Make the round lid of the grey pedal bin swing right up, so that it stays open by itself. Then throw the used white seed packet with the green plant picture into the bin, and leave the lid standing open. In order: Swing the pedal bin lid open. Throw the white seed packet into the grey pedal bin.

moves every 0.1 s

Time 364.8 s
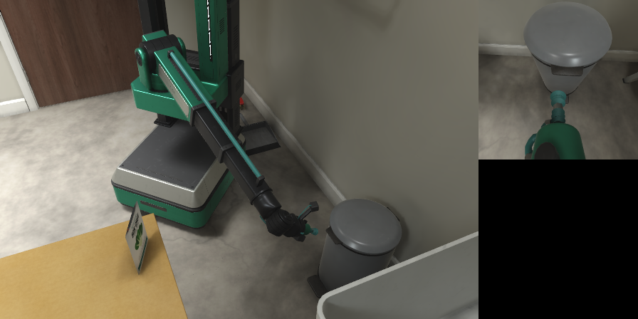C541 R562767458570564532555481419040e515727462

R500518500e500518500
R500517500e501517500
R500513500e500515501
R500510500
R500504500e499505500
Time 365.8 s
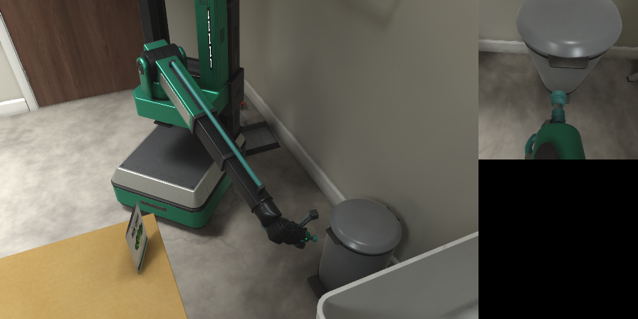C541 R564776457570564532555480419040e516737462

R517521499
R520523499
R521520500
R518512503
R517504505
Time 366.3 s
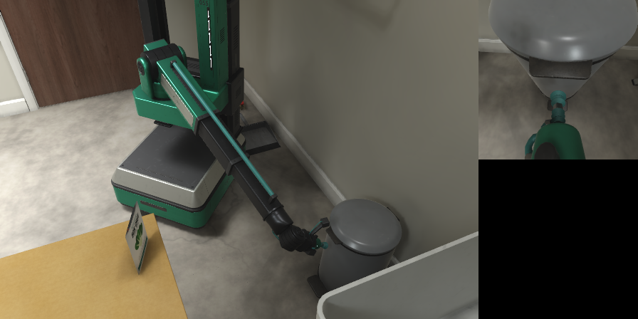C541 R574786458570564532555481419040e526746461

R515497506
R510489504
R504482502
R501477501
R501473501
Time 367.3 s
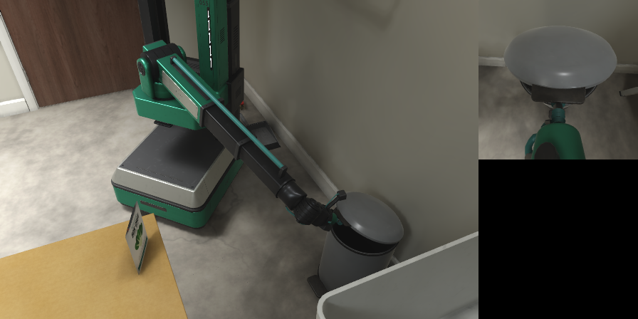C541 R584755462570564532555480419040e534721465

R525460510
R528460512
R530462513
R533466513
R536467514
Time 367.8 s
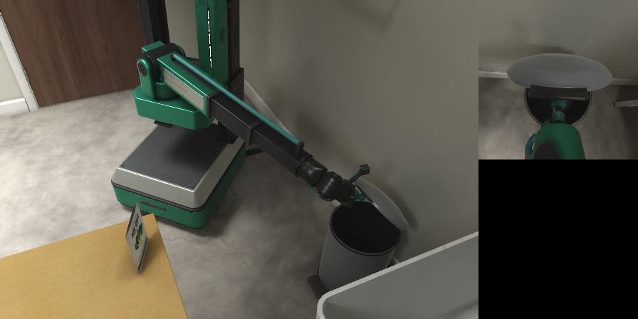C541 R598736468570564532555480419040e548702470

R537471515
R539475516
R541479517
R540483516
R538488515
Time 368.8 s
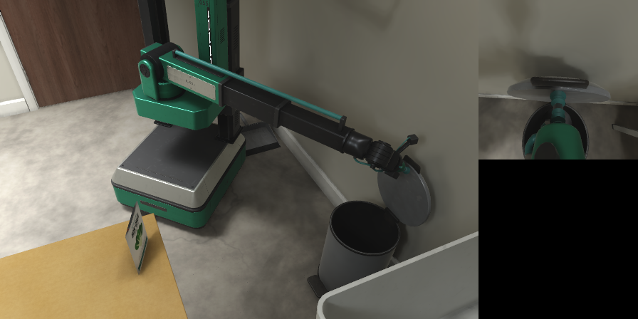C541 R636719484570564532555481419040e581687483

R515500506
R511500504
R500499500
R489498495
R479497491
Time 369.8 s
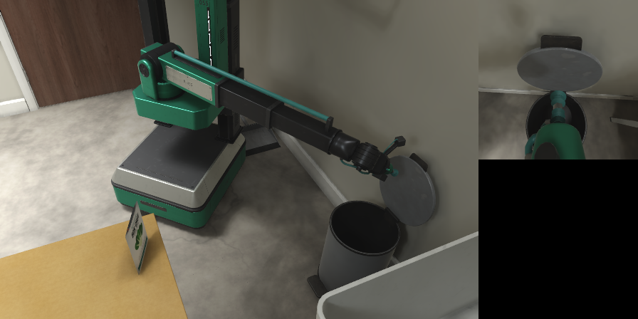C541 R622717478570564532555480419040e570685479

R493499497
hold
hold
hold
R493497495
R485494489500501499500
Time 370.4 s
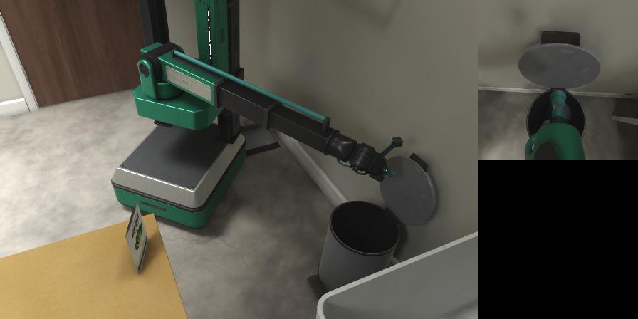C541 R619716476570564532555480419040e568685477

R477491483501502498500
R471488480501502498500
R463485477501502498500
R458483475502502497500
R455481474503503496500
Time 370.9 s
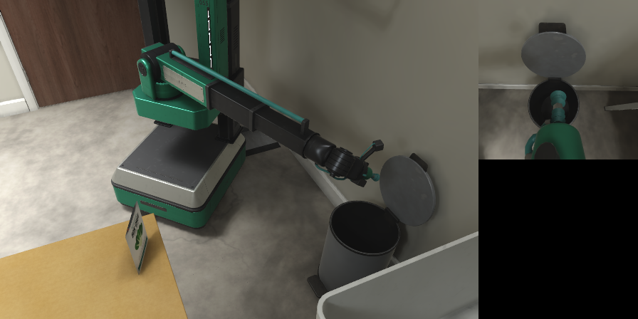C541 R600708463574560531551480416040e550680468

R455480476502504496500
R455480477502504496500
R455480478503503496500
R455480479503503496500
R455479480502504496500
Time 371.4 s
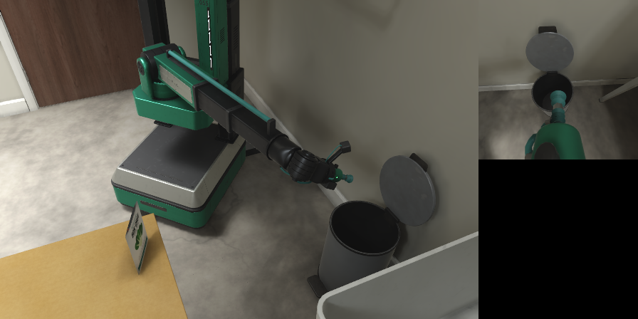C541 R576697451581552528543481412040e525674459

R454478480502504496500
R454478480503504495500
R454479481503504495500
R454479482503504495500
R454478482503504495500
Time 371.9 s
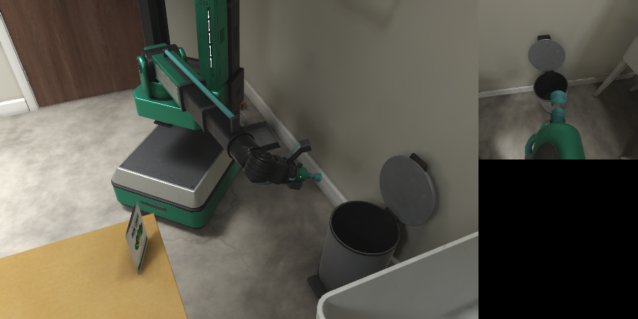C541 R552686441586544524535482408040e499667452

R454479482503504495500
R453478482503505495500
R454478483503505495500
R454478483503504495500
R454478482503504495500
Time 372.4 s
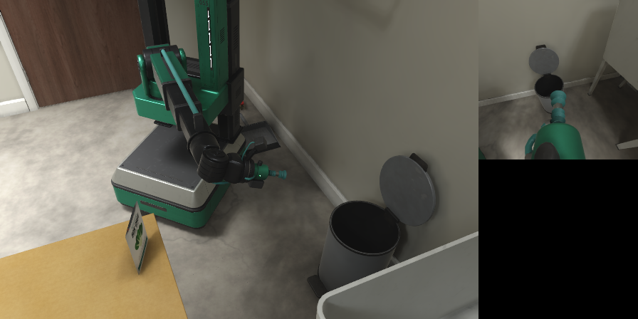C541 R527674431592534519525484405040e475661446

R453478483503505495500
R454478483503505495500
R453478482503504495500
R455478482503504496500
R455478482503504495500
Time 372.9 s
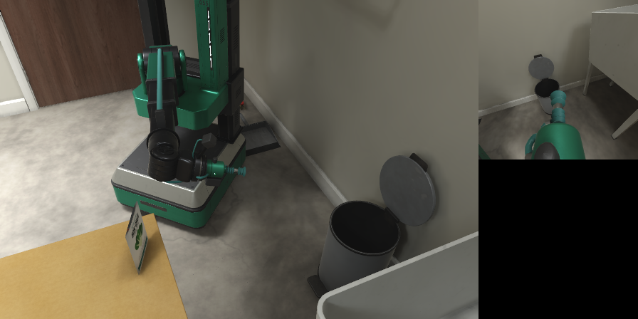C541 R501662421596525512516488402040e451654439

R454478482503504495500
R454478481503504495500
R454478481503504495500
R455479480503504496500
R455478480502504496500
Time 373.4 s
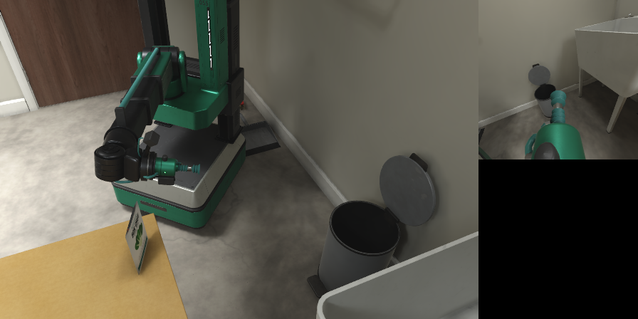C541 R474648409599515506507493400040e427647432

R456478480502504496500
R455479478503504496500
R456480476503503496500
R457480474502503496500
R458480472502503496500
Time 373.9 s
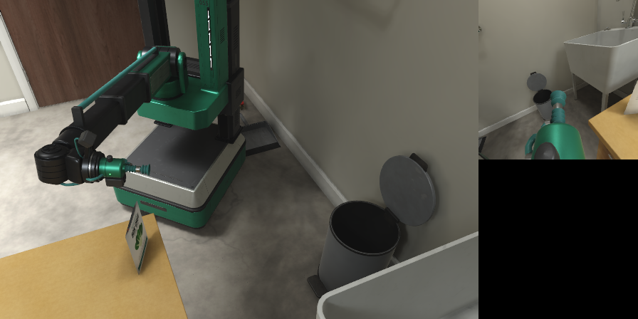C541 R451638398600508500500497400040e406640422

R460481470502503497500
R463483465502503497500
R467486461
R475491456500501499500
R485495454
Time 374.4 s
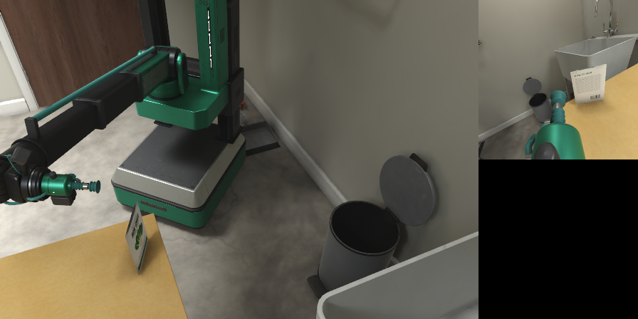C541 R432629374600504496496500400040e388634403

R496501458
R504505465
R508506474
R507505484
R504503492
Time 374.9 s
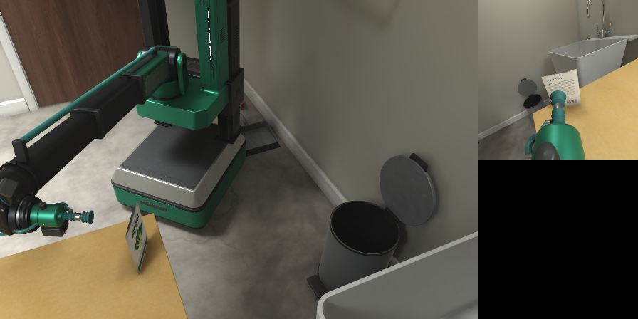C541 R434632359600504496496500400040e389635386

hold
hold
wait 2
R507504499500500500460
R514508499
R519512499
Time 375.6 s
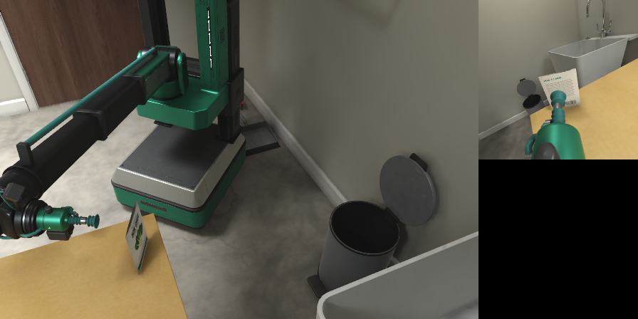C541 R437634359600504496496500400040e392637385

R521513499
R520512498
R518509499500499500500
R515505499
R514502499
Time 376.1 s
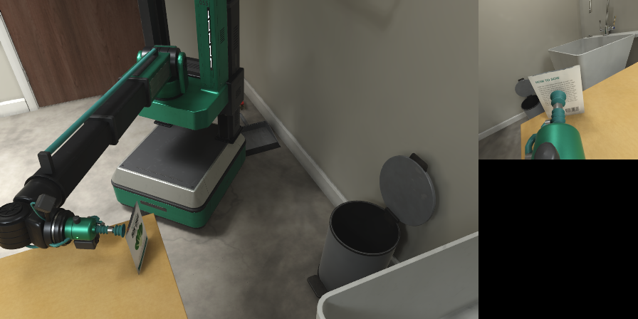C541 R447639358600504497497500400000e402642384

R512500500
R510500500
R509500500
R509500499
hold
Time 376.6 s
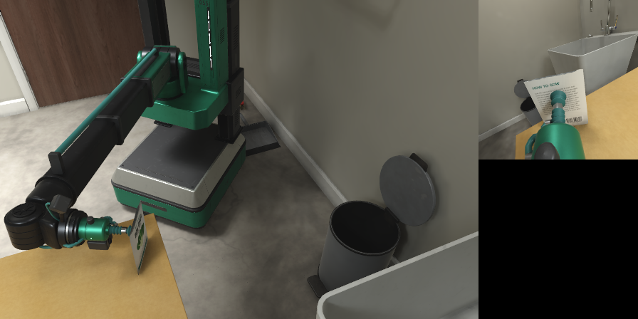C541 R453639358600504497497500400000e407642384

R502500500
hold
hold
hold
hold
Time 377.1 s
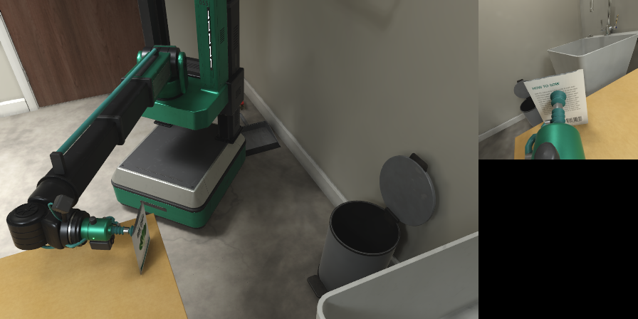C541 R454639358600504497497500400000e407642384

hold
hold
hold
hold
hold
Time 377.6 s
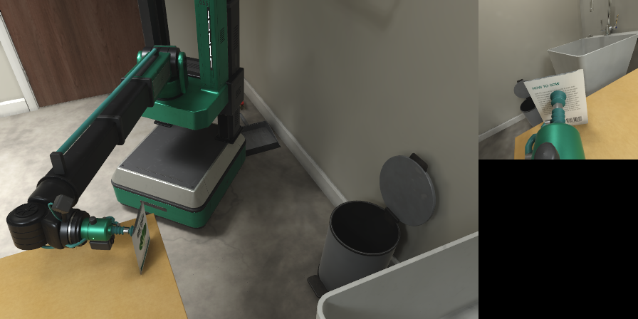C541 R454639358600504497497500400000e407642384

R500499500
R501491501
R503483503
R511477508
R520477514
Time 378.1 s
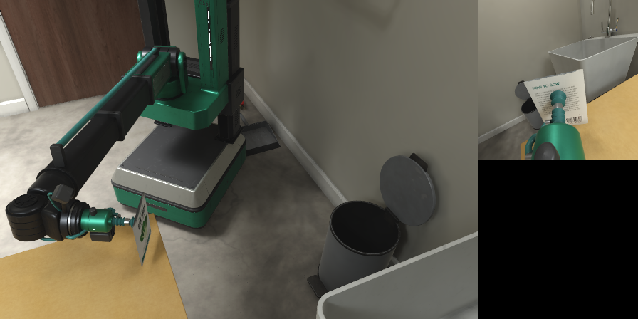C541 R456633360600504497497500400000e409636386

R532485523500500501500
R539498528500500503500
R542507531500500505500
R542513531501500508500
R540518529501500509500
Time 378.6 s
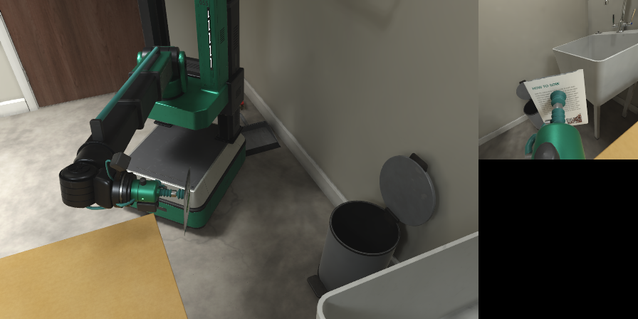C541 R476632375599511497497500400000e428632401

R541521530500500510500
R539523529500500510500
R539524528501500511500
R538525527501500512500
R538526528501500512500
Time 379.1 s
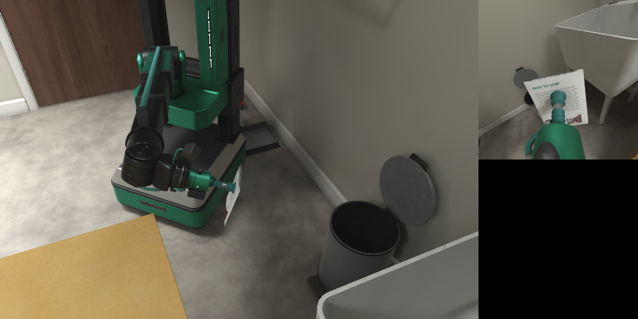C541 R496643389596529497497500400000e449636416

R538527528500500512500
R537528527500500513500
R537529527501500514500
R536529526501500513500
R535529526500500513500
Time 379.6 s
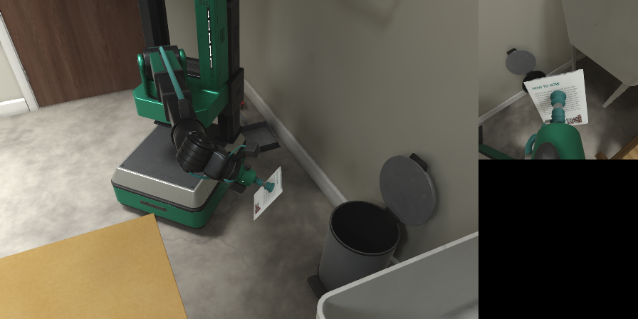C541 R518660406585553497496500400000e471640431

R536531527500500514500
R536531526501500514500
R535531525501500514500
R535532526501500514500
R535532525501500514500
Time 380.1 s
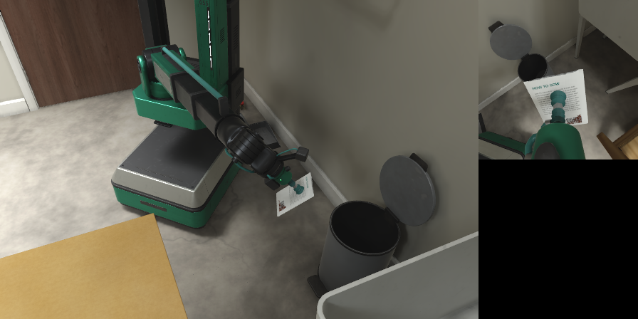C541 R538678421568574498496500400000e495647444

R535532525501500514500
R535533525500500514500
R533533525500500514500
R533533524501500513500
R533534524501500513500
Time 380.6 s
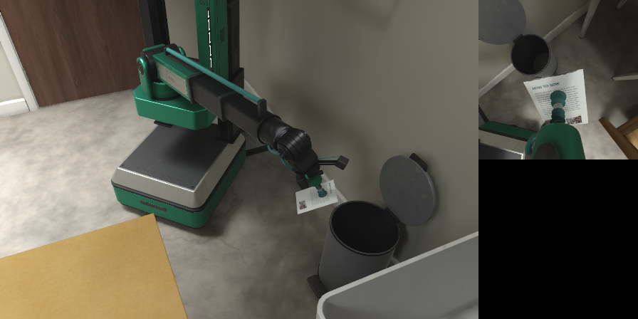C541 R557696435546589498496500400000e521657456

R534535524501500513500
R533535524501500513500
R532535523500500512500
R533536524500500512500
R532537524501500511500
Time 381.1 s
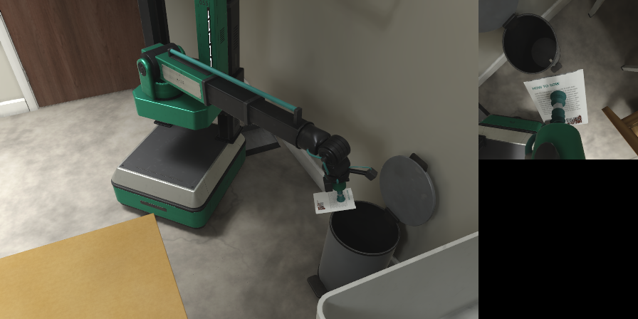C541 R575716448523597499496500400000e547671467

R531537523501500510500
R531538523501500510500
R530538522500500509500
R530540522500500509500
R529541521501500507500
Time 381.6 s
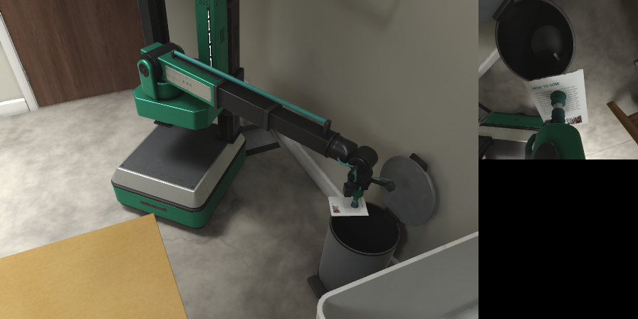C541 R592737461505600499496500400000e571688477

R527541519501500505500
R526543518
R522544516
R516541512
R511539508500500500500
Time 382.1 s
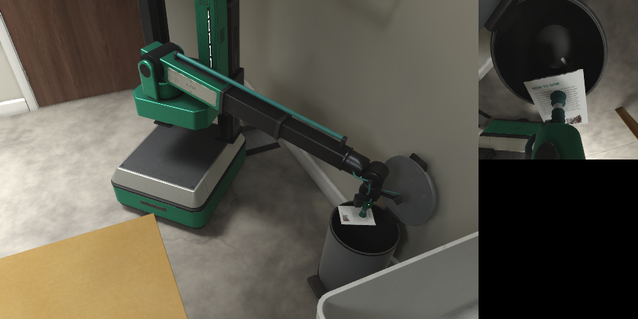C541 R604759470500600500496500400000e584709485

R505535504
R502532502
R500530500
R500528500
R500525500
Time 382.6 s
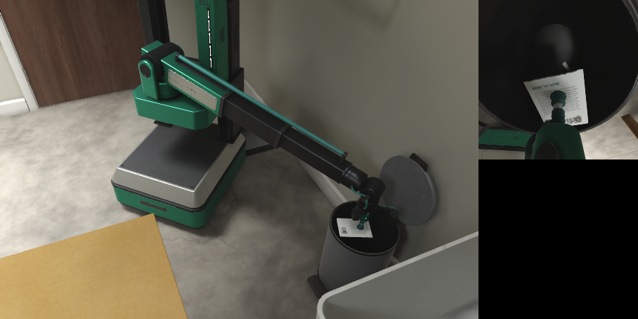C541 R606779471500600500496500400000e586725485

R500517500
R500509500
hold
hold
hold
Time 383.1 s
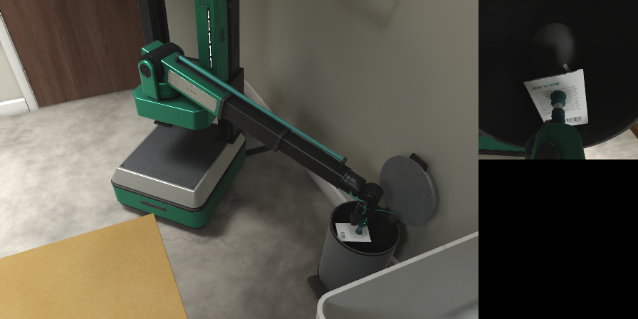C541 R606784471500600500496500400000e586730485

hold
R500499500500500500530
hold
hold
hold
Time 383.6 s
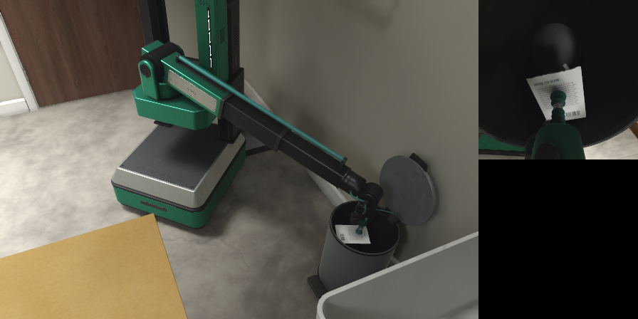C541 R606784471500600500496500400040e586730485

hold
hold
R500499500
R500491500
R499482500
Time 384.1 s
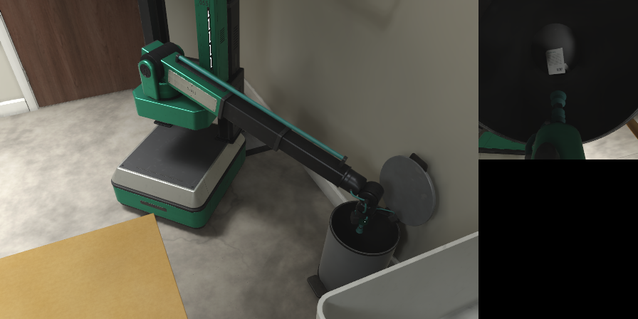C541 R606781471500600500496500400040e586728485

R499472500
R499464499
R496456498
R493451497
R489451496
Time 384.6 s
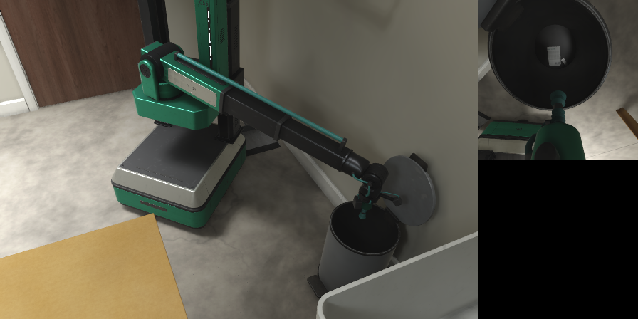C541 R604758470500600500496500400040e584710485

R485452494
R485460494
R488467495
R491474497
R494484498
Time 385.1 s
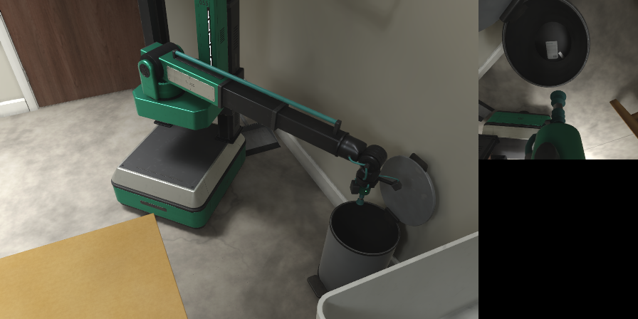C541 R597740468500600500496500400040e578691483

R497491498
hold
hold
hold
hold
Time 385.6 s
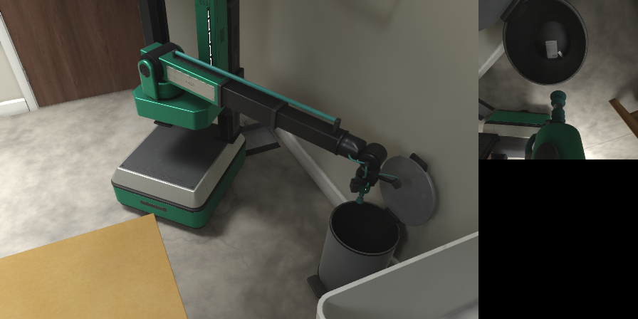C541 R597738467500600500496500400040e577689482

hold
hold
hold
hold
hold
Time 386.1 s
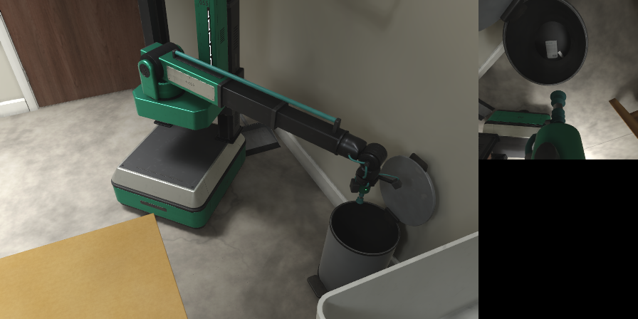C541 R597738467500600500496500400040e577689482

done
